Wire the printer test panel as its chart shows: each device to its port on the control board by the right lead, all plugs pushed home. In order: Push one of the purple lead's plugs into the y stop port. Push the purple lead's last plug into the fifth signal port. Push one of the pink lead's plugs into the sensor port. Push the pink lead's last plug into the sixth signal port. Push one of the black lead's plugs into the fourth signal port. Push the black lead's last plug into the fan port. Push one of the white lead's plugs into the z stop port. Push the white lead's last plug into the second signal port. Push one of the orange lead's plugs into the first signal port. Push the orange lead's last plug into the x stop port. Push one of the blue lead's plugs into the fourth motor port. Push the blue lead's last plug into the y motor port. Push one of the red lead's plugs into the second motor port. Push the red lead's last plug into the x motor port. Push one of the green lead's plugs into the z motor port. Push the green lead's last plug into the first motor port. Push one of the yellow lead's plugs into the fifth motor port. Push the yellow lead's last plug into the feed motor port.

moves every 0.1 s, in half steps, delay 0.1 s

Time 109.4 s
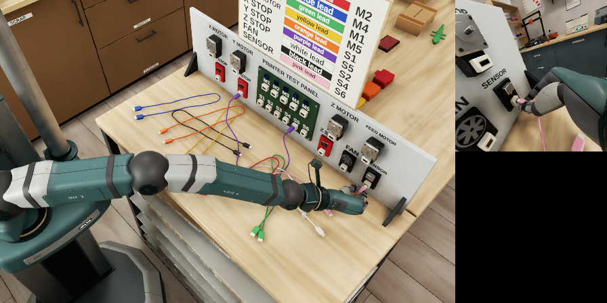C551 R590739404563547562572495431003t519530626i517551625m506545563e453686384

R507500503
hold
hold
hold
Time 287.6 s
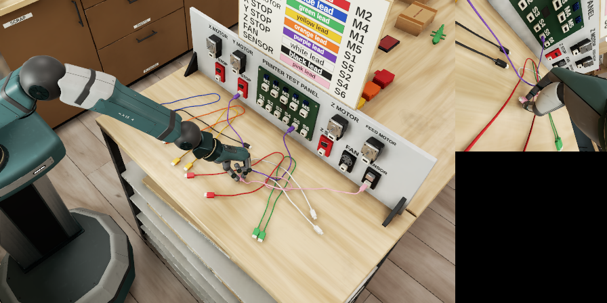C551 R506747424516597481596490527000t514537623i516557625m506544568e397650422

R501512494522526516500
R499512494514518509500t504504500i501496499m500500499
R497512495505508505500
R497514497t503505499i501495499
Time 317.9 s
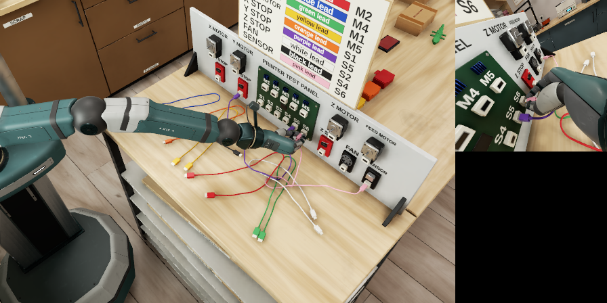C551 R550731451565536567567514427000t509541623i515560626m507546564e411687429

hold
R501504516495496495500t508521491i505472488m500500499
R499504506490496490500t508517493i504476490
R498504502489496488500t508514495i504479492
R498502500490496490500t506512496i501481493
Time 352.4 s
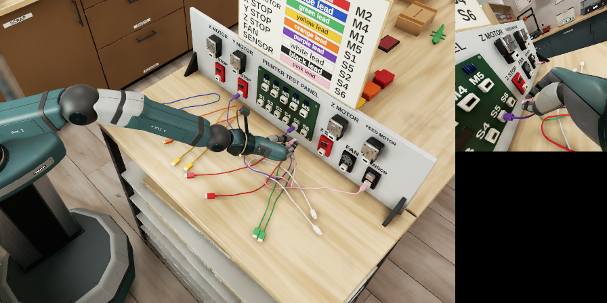C551 R543731443566541563567505426001t513535625i516556626m507545562e409675426

R423502455489502505500i502489496
R418504452490502508500
R418508452490502512500
R421518450489504515500
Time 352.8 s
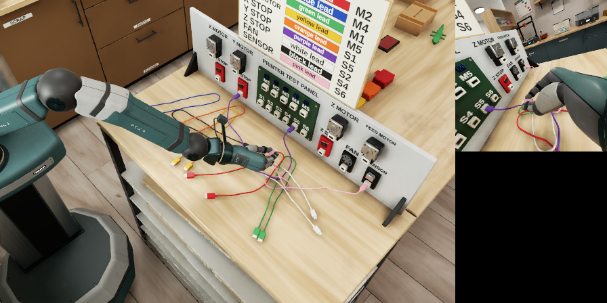C551 R527732433567546558566499425001t513534625i516556626m507545562e403659422

R425524449489502515500
R434528451489502515500
R446530457491502514500
R465532471492500510500
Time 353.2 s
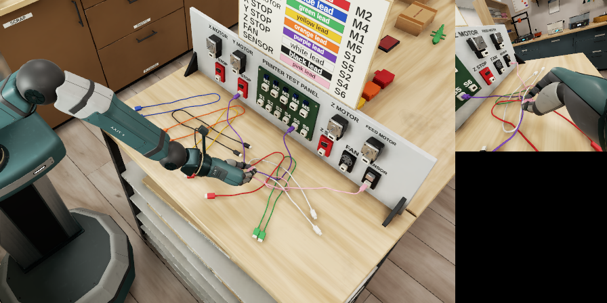C551 R512737422563557553564500424001t513534625i516556626m507545562e396649418

R482532483495500507500
R492532493
R498530498
R502528502
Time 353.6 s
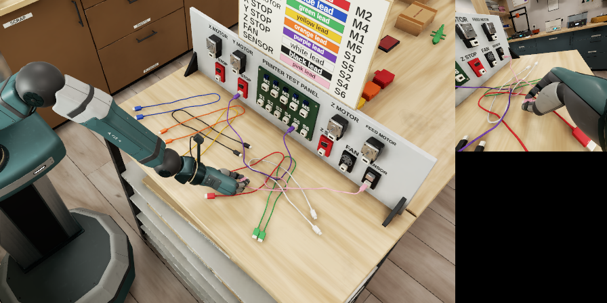C551 R508744419561561551564500423001t513534625i516556626m507545562e397649416

R502526502
R500516502
R500506500
R500504500
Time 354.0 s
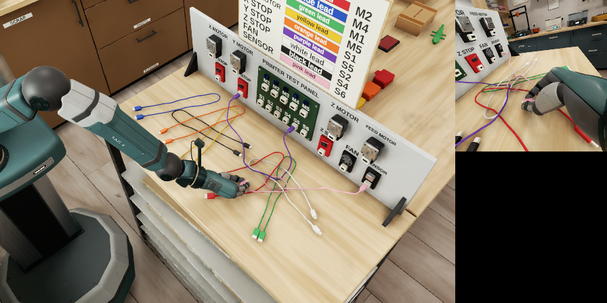C551 R508748419561561551564500423001t514535625i516557626m507545562e399652416

hold
R500504500498498502500
R502502500492494510500t501509497i501491497m500500501
R504500499485490518500t501508498m500500502
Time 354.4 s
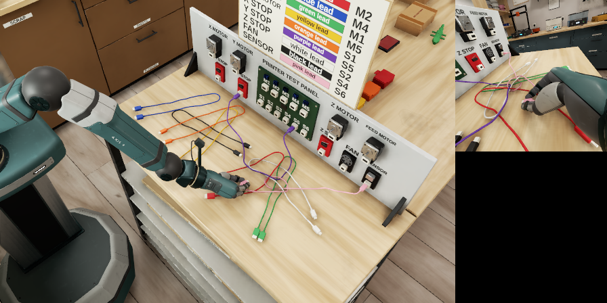C551 R508748419560561551565500424001t515535625i516557626m507545562e399652416

R504498501478484523500i501492498
R504498501473478528500m499500503
R506498501471474529500t499507498
R506498501471472525500
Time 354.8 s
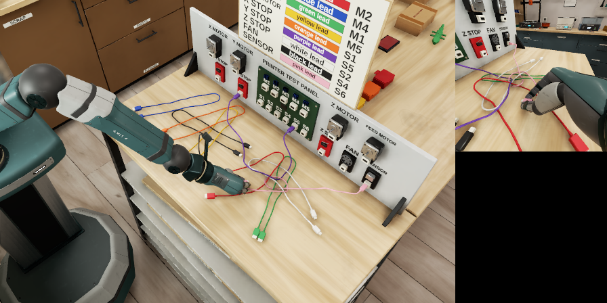C551 R509748419544577546572500431001t516535625i516557626m507545564e398651417

R505498503470470523500m500499502
R505500503470468521500
R505500503471466519500i501492498
R505500503470466515500
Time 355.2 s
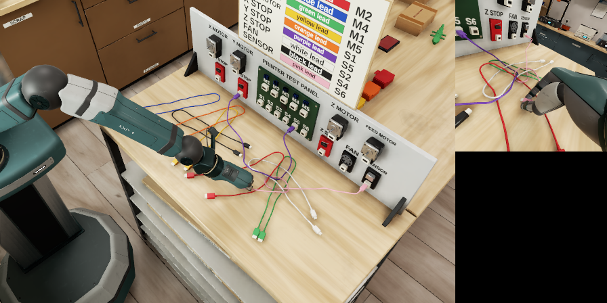C551 R509748419519593533587500451001t516535625i516557627m506544567e399652417

R503500503472464512500
R503500505472464510500
R503500505471462508500
R503500505473462506500
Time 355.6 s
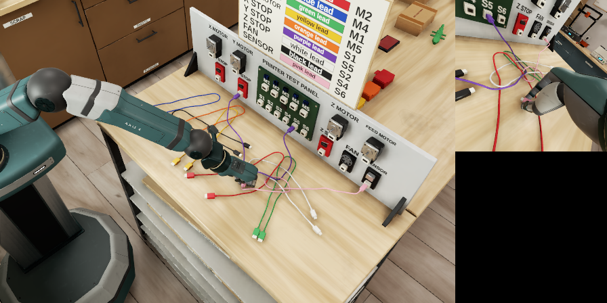C551 R509748419506598518596500472001t515534625i516557627m506544567e400655418

R501500506472462504500
R501500506472462502500
R499502504476466501500
R499502504482474500500
